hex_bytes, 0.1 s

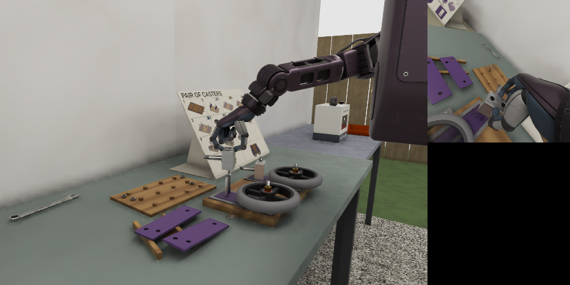R 38 172 703, -4 99 -14, -97 0 26, 13, tips 13 21 91, 15 56 92, 6 37 53, -9 36 47, -18 36 43. Base. Camera 307, 0 21 98, 100 -1 0

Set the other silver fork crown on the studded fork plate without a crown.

7FD809819800800800FFF800800800800800800800800800800800800800800800800800800
